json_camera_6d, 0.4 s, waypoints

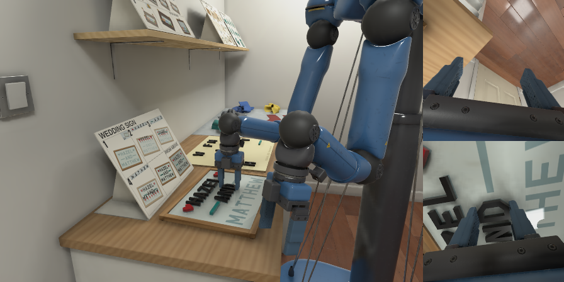R 64 156 1009, 2 96 29, 94 8 -33, 49. L 138 195 586, -15 98 16, 30 20 -93, 94. Base. Camera 463, -2 -96 -28
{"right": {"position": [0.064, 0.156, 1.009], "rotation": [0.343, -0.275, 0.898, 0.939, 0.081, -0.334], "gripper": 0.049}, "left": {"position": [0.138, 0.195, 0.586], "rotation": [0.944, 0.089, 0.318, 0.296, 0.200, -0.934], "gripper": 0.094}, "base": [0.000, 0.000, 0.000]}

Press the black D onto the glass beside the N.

{"right": {"position": [0.064, 0.155, 1.009], "rotation": [0.344, -0.274, 0.898, 0.939, 0.085, -0.333], "gripper": 0.063}, "left": {"position": [0.138, 0.195, 0.586], "rotation": [0.944, 0.090, 0.318, 0.296, 0.200, -0.934], "gripper": 0.094}, "base": [0.000, 0.000, 0.000]}
